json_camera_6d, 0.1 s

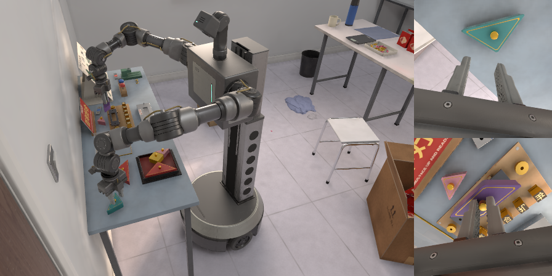R -593 -217 1815, 0 78 63, 20 -62 76, 12. L -375 248 1288, -1 78 63, 55 -52 65, 37. Base. Camera 1096, 0 -78 -63
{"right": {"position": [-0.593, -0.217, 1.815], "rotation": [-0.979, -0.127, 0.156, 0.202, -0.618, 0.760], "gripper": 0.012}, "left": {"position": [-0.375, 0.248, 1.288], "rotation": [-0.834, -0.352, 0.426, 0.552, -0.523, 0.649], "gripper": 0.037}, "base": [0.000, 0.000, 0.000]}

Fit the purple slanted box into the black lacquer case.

{"right": {"position": [-0.594, -0.216, 1.814], "rotation": [-0.980, -0.127, 0.156, 0.201, -0.618, 0.760], "gripper": 0.000}, "left": {"position": [-0.375, 0.250, 1.288], "rotation": [-0.834, -0.352, 0.426, 0.552, -0.523, 0.649], "gripper": 0.037}, "base": [0.000, 0.000, 0.000]}
